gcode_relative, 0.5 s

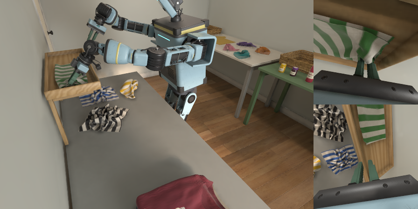R 559 -169 1275, 57 0 -82, 82 1 57, 16. L 733 179 1175, 66 -5 -75, 3 100 -4, 10. Base. Camera 715 1145 1611, -36 -75 -56, -90 44 0

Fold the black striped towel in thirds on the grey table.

T2 G91 G1 X-0.1 Y2.3 Z-0.4 A0.0 B0.0 C0.0 S19.9
